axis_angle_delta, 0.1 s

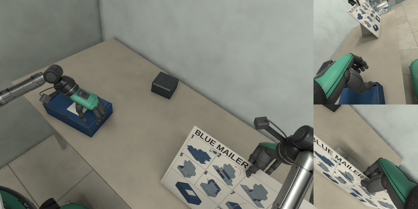R 591 -347 255, -43 0 -90, 89 14 -42, 0, tips 16 37 124, 21 51 126, 4 50 124, -12 48 122, -27 49 110. L 418 204 130, -7 -15 -99, -55 83 -8, 40, tips 15 -19 125, 21 -74 126, 4 -74 125, -12 -75 122, -27 -77 109. Base. Camera 206 -212 775, 55 34 -76, 64 -76 13

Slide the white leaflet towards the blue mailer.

right position: -0.1 2.2 0.7; rotation: -0.94 0.31 0.14 0.1; gripper: 0.0; thumb: 0.1 1.4 -0.5; index: -0.1 -1.0 -0.4; middle: 0.0 -0.2 -0.2; ring: 0.0 -0.3 -0.2; little: 0.0 0.0 0.0
left position: 0.0 0.0 0.0; gripper: 4.0; thumb: 0.0 0.0 0.0; index: 0.0 0.1 0.0; ring: 0.0 0.0 0.0; little: 0.0 0.1 0.0
base: 0.0 0.0 0.0
